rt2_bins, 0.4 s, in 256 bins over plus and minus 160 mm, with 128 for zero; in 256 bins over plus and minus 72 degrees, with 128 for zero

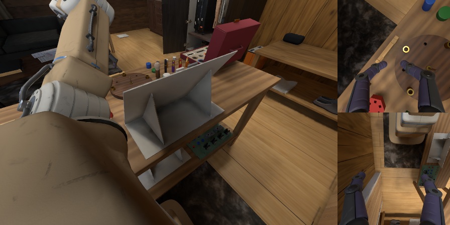R 366 -177 211, 0 0 -100, 0 100 0, 126, tips 0 -74 146, 0 74 147. L 222 827 109, 25 32 -91, 67 -74 -7, 30, tips 0 24 146, 0 -23 147. Base. Head 55 45. Camera 86 70 444, 40 58 -71, 82 -57 0

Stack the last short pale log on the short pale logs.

0 128 128 128 128 128 128 0 128 128 128 128 128 128 123 166 96 139 128 95 194 128 128 128 128 128 128 128 128 128 128 128
